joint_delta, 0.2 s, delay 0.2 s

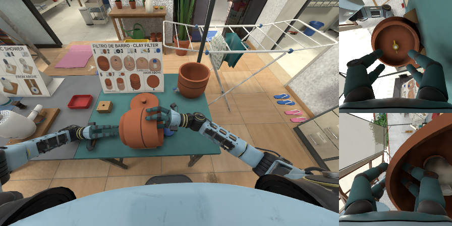R joints 16 31 -49 104 -37 43 -105, 372 72 190, 1 97 24, 0 24 -97, 24, tips 18 -21 130, 19 20 129, -19 20 130, -19 -20 130. L joints 44 62 -94 64 6 94 15, 375 266 79, -1 -99 13, 44 -12 -89, 50, tips 18 33 131, 19 -33 131, -19 -32 131, -19 34 131. Torso joints 682. Base. Camera 123 -2 590, 55 -3 -83, -5 -100 0

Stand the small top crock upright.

R510479484489488484501509t500495501i500505501m500505501r500495501 L500500500500500500500499t500499500i500500500m500500500r500501500 B500500500
